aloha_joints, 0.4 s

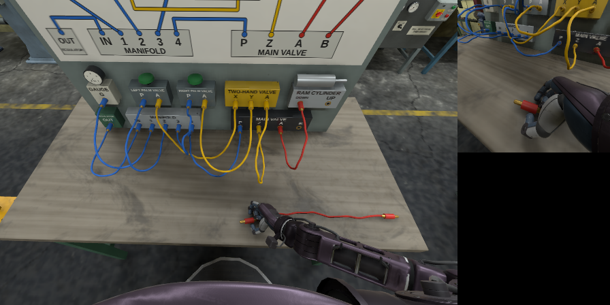R joints 8 54 -67 119 -9 -28 94, 299 -61 802, -7 57 -82, 99 15 2, 17, tips 14 18 90, 14 60 92, 6 36 62, -8 34 55, -18 33 50. Torso joints 735. Base. Head 2 56. Camera 121 0 1444, 56 2 -83, 3 -100 0
[0.131, 0.944, -1.170, 2.077, -0.150, -0.487, 1.647, 0.21, 0.014, 0.018, 0.090, 0.014, 0.060, 0.092, 0.006, 0.036, 0.062, -0.008, 0.034, 0.055, -0.018, 0.033, 0.050, 0.735, 0.000, 0.000, 0.000, 0.027, 0.978]

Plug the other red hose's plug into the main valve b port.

[0.127, 0.940, -1.168, 2.074, -0.154, -0.487, 1.646, 0.15, 0.014, 0.023, 0.090, 0.014, 0.055, 0.092, 0.006, 0.036, 0.061, -0.009, 0.034, 0.055, -0.018, 0.033, 0.050, 0.735, 0.000, 0.000, 0.000, 0.027, 0.978]
